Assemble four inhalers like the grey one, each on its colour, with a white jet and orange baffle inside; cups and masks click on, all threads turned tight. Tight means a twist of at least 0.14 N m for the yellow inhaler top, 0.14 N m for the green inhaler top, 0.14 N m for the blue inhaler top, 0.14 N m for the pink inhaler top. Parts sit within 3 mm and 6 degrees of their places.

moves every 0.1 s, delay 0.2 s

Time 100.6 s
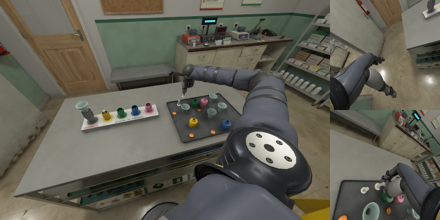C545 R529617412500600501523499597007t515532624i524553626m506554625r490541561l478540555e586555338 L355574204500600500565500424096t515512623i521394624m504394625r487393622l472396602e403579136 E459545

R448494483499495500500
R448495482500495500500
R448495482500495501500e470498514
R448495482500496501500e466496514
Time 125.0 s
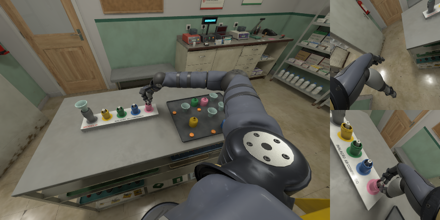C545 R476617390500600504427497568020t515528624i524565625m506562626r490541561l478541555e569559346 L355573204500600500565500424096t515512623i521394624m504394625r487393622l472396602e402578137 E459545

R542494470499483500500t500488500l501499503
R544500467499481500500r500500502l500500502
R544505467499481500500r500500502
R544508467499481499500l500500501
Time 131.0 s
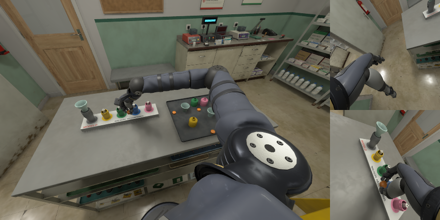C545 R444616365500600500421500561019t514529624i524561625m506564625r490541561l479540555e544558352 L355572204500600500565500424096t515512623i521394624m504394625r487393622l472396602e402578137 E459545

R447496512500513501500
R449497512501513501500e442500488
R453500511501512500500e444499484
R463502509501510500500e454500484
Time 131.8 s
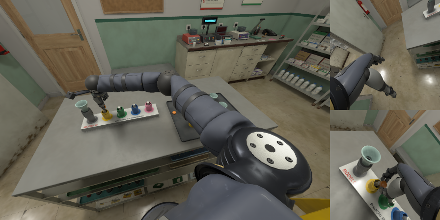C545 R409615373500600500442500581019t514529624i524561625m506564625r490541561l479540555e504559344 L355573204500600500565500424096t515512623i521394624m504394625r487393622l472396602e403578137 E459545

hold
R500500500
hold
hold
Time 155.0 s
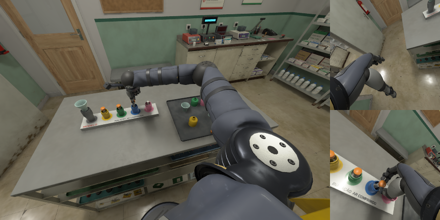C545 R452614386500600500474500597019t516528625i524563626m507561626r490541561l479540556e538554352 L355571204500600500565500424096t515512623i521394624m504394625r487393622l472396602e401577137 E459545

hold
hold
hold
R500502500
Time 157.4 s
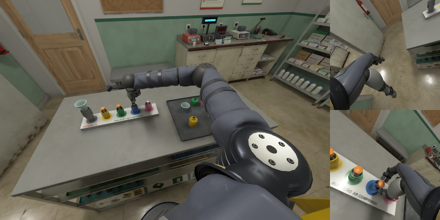C545 R453615386500600500474500596029t515523625i524567626m507566626r490541561l479540556e540555352 L355572204500600500565500424096t515512623i521394624m504394625r487393622l472396602e402577137 E459545

R548496487503495502500t499488499r500499503l500500502
R553499486503495502500r500500502e559498489
R555501486502495501500t500498500r500500502e560498484
R554502486502495501500l500499501e559500478
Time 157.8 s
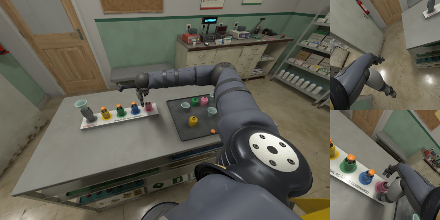C545 R471613381497600504468495595063t515508624i524586625m507586625r490540565l478540558e561554349 L355572204500600500565500424096t515512623i521394624m504394625r487393622l472396602e401577137 E459545

R554504485503495501500
R554504485503495501500
R554504486503494501500l501499501
R554505486502494501500
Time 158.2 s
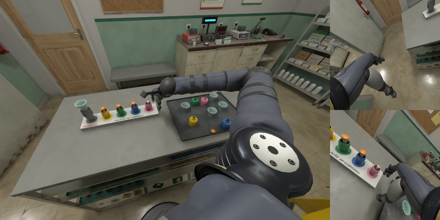C545 R495613374495600509461490591065t515507624i524586625m507587625r490540566l478539559e587555337 L355571204500600500565500424096t515512623i521394624m504394625r487393622l472396602e402577137 E459545

R554506486502495501500
R554507485503495501500
R554507485503495502500e540496440
R554507486503495502500e534496437
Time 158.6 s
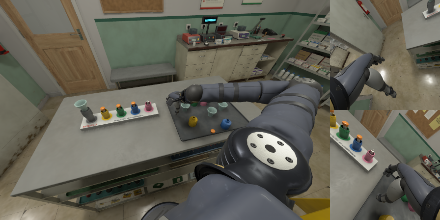C545 R520616367492599513453485587065t515507624i524586625m507587625r490540566l479539560e608554316 L355571204500600500565500424096t515512623i521394624m504394625r487393622l472396602e402577137 E459545

R554507486502495501500e526492438
R553508486502495501500e518481444
R553510486503495502500e511473450
R553511487503495502500
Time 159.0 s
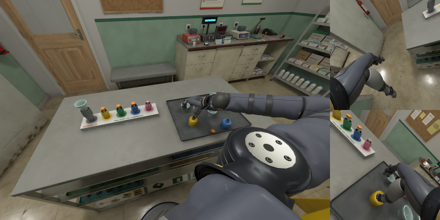C545 R540619362489598515447481583065t515507624i524586625m507587625r490540566l479539560e620550290 L355571204500600500565500424096t515512623i521394624m504394625r487393622l472396602e401577137 E459545

R550511488503495501500
R543511489502495501500
R531512492501497501500
R519511496501498501500
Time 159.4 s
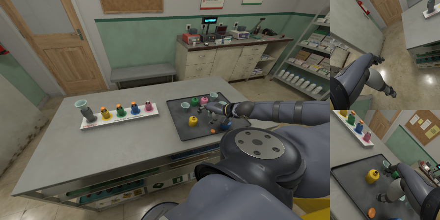C545 R563624356485597519442476578065t515507624i524586625m507587625r490540566l479539560e619534279 L355572204500600500565500424096t515512623i521394624m504394625r487393622l472396602e402577137 E459545

R508507498
hold
hold
hold
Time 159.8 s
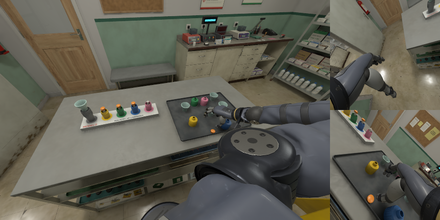C545 R566627355484597520441475577065t515507624i524586625m507587625r490540566l479539560e619532279 L355571204500600500565500424096t515512623i521394624m504394625r487393622l472396602e401577137 E459545

hold
hold
R498510501
R495519501
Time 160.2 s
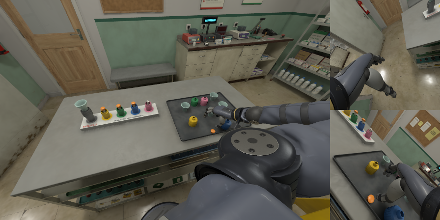C545 R566627355485597520441475577065t515507624i524586625m507587625r490540566l479539560e619532279 L355572204500600500565500424096t515512623i521394624m504394625r487393622l472396602e402577137 E459545

R496519501
R499514501
R500510500
R499506501
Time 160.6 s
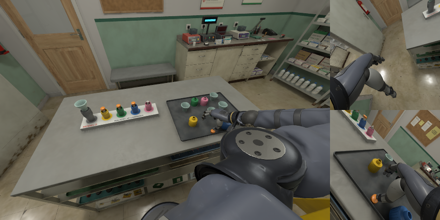C545 R565634356484597519441475577065t515507624i524586625m507587625r490540566l479539560e621541279 L355571204500600500565500424096t515512623i521394624m504394625r487393622l472396602e401577137 E459545

R497503506
R494503512
R493503515
R493503516
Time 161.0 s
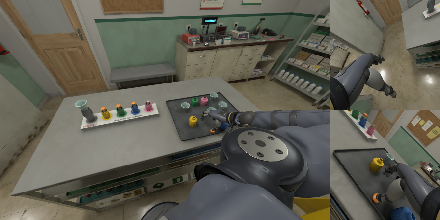C545 R563635359485597519441475577065t515506624i524586625m507587625r490540566l479539560e621544282 L355572204500600500565500424096t515512623i521394624m504394625r487393622l472396602e402577137 E459545

R494503516
R494503516t499501500
R494502516
R493502516t499502501
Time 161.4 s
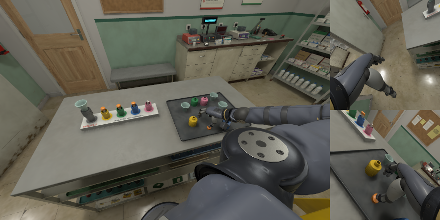C545 R560635365485597519441476577065t516506624i524586625m507587625r490540566l479539560e620545288 L355572204500600500565500424096t515512623i521394624m504394625r487393622l472396602e402577137 E459545

R493502516
R494502515t499502501
R497502510
R500500505
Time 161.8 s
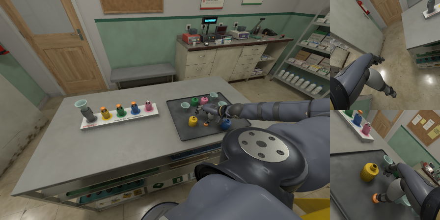C545 R557635371485597519441476577064t515508625i524586625m507587625r490540566l479539560e619547293 L355572204500600500565500424096t515512623i521394624m504394625r487393622l472396602e402577137 E459545

R502495502
R501490501
R500491500t500499499
hold
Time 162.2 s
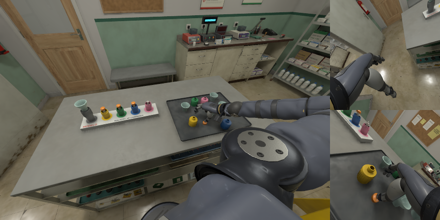C545 R557633371485597519441475577063t514508625i524586625m507587625r490540566l479539560e618545293 L355571204500600500565500424096t515512623i521394624m504394625r487393622l472396602e401577137 E459545

hold
hold
R502498498498504499500t501505500i500495500m499496500
R503495496496508498500t501506500i500494500m499495500
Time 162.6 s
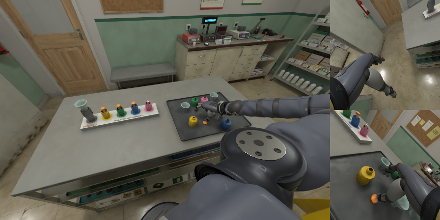C545 R557632371485597519441475577064t514508624i524586625m507587625r490540566l479539560e618544293 L355571204500600500565500424096t515512623i521394624m504394625r487393622l472396602e402577137 E459545

R503494494495512498500i500494500
R504496494494514498500t500501500i500499500m500499500
R505497494494516497500t500510499i499495500m500495499r500500499l500501499
R506499494493516497500t500501500i500499500m500498500r500501500l500501500
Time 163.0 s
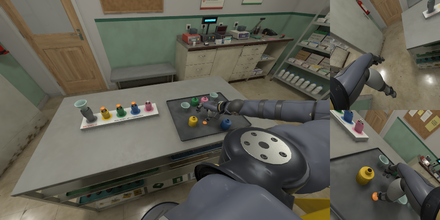C545 R559630369490598515453482587053t515513624i524580625m506582625r490540566l479539560e620550287 L355572204500600500565500424096t515512623i521394624m504394625r487393622l472396602e402577137 E459545

R505499494493516497500t500510500i499494500m500495500r500500499l500500499e501514494
R505500493493515497500t500496501i500502501m500500501r500500501l500500501
R505501494494514497500i500502500
R504502495495512498500
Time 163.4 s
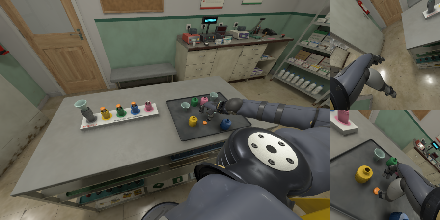C545 R561630366497600506475493596043t515520624i523577625m506578625r490540566l479539559e621556284 L355571204500600500565500424096t515512623i521394624m504394625r487393622l472396602e402577137 E459545

R503503496496509498500
R502503498497506499500
hold
hold
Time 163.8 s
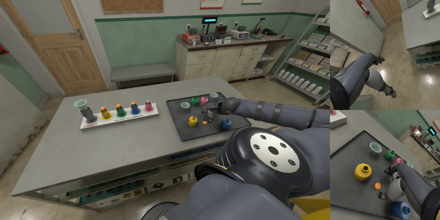C545 R563631364500600500489500599051t515514625i524580625m506579626r490540567l479539560e621557285 L355571204500600500565500424096t515512623i521394624m504394625r487393622l472396602e402577137 E459545

R500500500
hold
hold
R500508500t500505500i500495501m500495500
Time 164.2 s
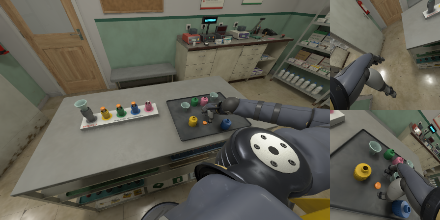C545 R563631364500600500489500599051t515514625i524580625m506579626r490540567l479539560e621557286 L355571204500600500565500424096t515512623i521394624m504394625r487393622l472396602e402577137 E459545

R500516500
R500518500t500505500i500495500m500495500
R500516500t500505500i500493500m500495500
R500513500t500505500i500493500m500495500r500500499
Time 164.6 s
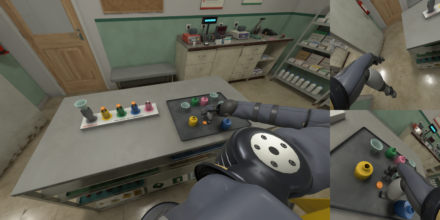C545 R563636364500600500489500599042t515518625i524575626m506575625r490540567l479539560e620558288 L355571204500600500565500424096t515512623i521394624m504394625r487393622l472396602e402577137 E459545

R500509500i500494500m500495500
R500505500t500505500i500493500m500495500
Rt500505500i500493500m500495500
Rt500506500i500493500m500495500
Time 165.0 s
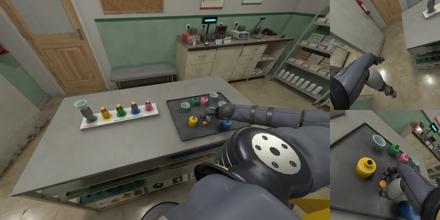C545 R563640364499600500489500599029t515523625i524566626m506568626r490540566l479539560e620559289 L355571204500600500565500424096t515512623i521394624m504394625r487393622l472396602e402577137 E459545

Rt500506500i500493500m500495500
Rt500506500i500493500m500495500
Rt500502499i500498499m500494499
Rm500494500
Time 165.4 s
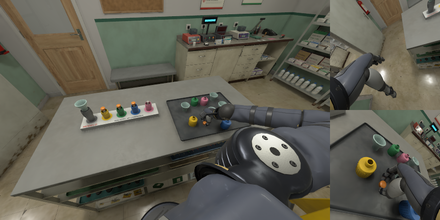C545 R563640364499600500489500599019t515527625i524560627m506562626r490540566l479539560e620559289 L355571204500600500565500424096t515512623i521394624m504394625r487393622l472396602e402577137 E459545

Rt500506498i499495498m500499499l500500499
R500498500t500509499i499493499m500499499r500500498l500500498
R498486501r500500497l500500497e501500496
R494472502t501509499i499495499r500500497e501498495
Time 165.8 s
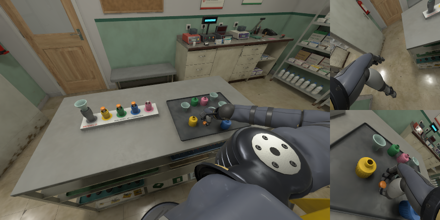C545 R563640364500600500489500599018t514527625i524559626m506561625r490540565l478539559e620559289 L355571204500600500565500424096t515512623i521394624m504394625r487393622l472396602e402577137 E459545

R481464505500498500500r500500497l501500497e499497505
R467463510500496500500
R456468513500495500500
R452475515500495499500t502508498m500497499r500501499l500501499
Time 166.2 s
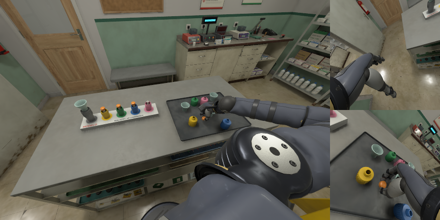C545 R555626367499600500486500599018t514528625i524559626m506562625r490540562l479539556e619557292 L355571204500600500565500424096t515512623i521394624m504394625r487393622l472396602e401577137 E459545

R450480516500495500500
R449483516500495500500
R448486515500495500500
R447488516500494500500
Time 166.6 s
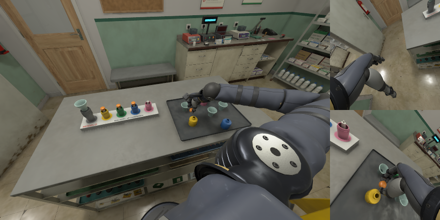C545 R531616374500600500478500598018t514527625i524559626m506561625r490541561l479540555e611556312 L355571204500600500565500424096t515512623i521394624m504394625r487393622l472396602e401577137 E459545

R447490516500494500500
R447492516500495500500
R447494516500495501500e458493536
R447495516501494501500e456491533 Le500499500
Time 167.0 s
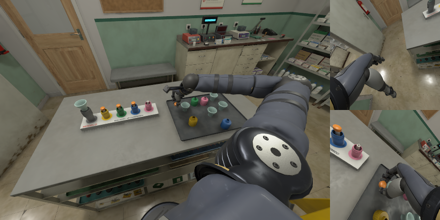C545 R511613380500600499471501596018t514527625i524559626m506561625r490541561l479540555e595554331 L355571204500600500565500424096t515512623i521394624m504394625r487393622l472396602e401577137 E459545

R447496516501494500500
R447498516501494500500
R450501515500495500500
R456504513500496501500
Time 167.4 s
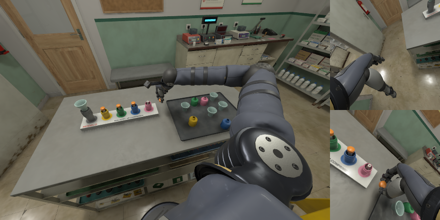C545 R488611387500600500463500593018t514527625i524559626m506561625r490541561l479540555e576551344 L355571204500600500565500424096t515512623i521394624m504394625r487393622l472396602e402577137 E459545

R469505509501497501500t503508498
R483507505501498500500
R493505502
R497502501e496498501
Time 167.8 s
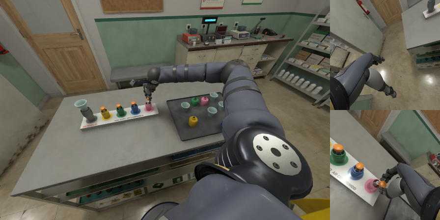C545 R474613391500600500458500591018t515527625i524559626m506561625r490541561l479540555e563552349 L355571204500600500565500424096t515512623i521394624m504394625r487393622l472396602e402577137 E459545

R499501501e500498500
Re500499500
hold
hold
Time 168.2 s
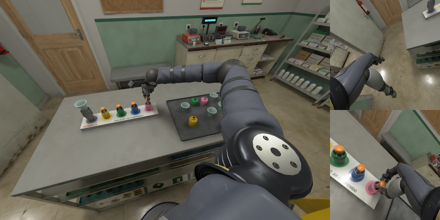C545 R473615392500600500458500591018t516527625i524559626m506561625r490541561l479540555e561552349 L355572204500600500565500424096t515512623i521394624m504394625r487393622l472396602e402577137 E459545

hold
R500502500
R499504501t500508498m500498499
R499505501
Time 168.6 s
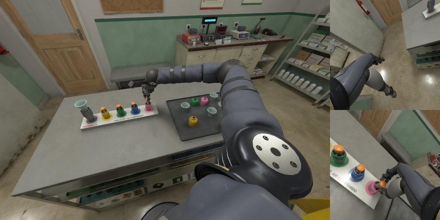C545 R473615392500600500458500591018t516527625i524559626m506561625r490541561l479540555e561552349 L355572204500600500565500424096t515512623i521394624m504394625r487393622l472396602e402577137 E459545

R499505500
R500505500
R500505500
R500505500
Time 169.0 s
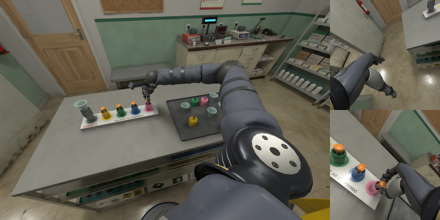C545 R473617392500600500458500591018t515528625i524559626m506561625r490541561l479540555e561553349 L355572204500600500565500424096t515512623i521394624m504394625r487393622l472396602e402577137 E459545

R500504499
hold
hold
hold
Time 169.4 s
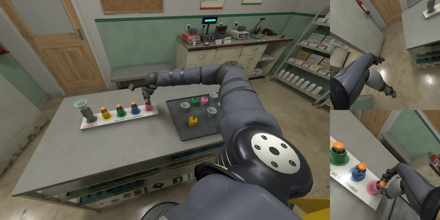C545 R473619392500600500458500591018t515528625i524559626m506561625r490541561l479540555e560553349 L355572204500600500565500424096t515512623i521394624m504394625r487393622l472396602e402577137 E459545

Rt501504499i500497499m500499499
R500499501t500501500i500499500m500499500
Rt500499500i500502500m500502500
R501497500t500497500i499503500m500503500
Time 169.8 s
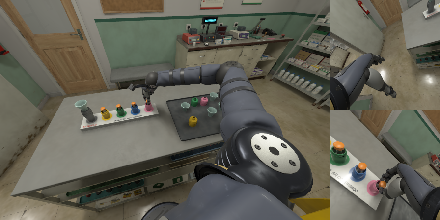C545 R473618392500600500458500591019t515527625i524560626m506562625r490541561l479540555e560553349 L355572204500600500565500424096t515512623i521394624m504394625r487393622l472396602e402577137 E459545

R503490500t500496500i499504500m500504500
R508484501t500493499i500511499m500508500r500500501l500500501
R522484505t500487499i500518499m500515500r500500502l500500502
R538489508t501480500i500524499m500522500r500499503
